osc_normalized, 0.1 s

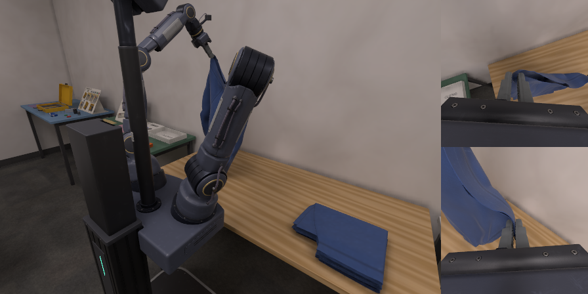R 496 -75 1233, 79 24 -56, 51 -77 38, 4. L 534 187 1463, 65 -9 -76, -35 -92 -19, 10. Base. Camera -385 -612 1458, 73 57 -38, 62 -78 2

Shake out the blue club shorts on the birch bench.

[0.010, -0.030, 0.032, -0.047, -0.005, 0.015, 0.91, 0.005, 0.009, -0.003, -0.069, 0.019, 0.083, 0.89, 0.000, 0.000, 0.000]
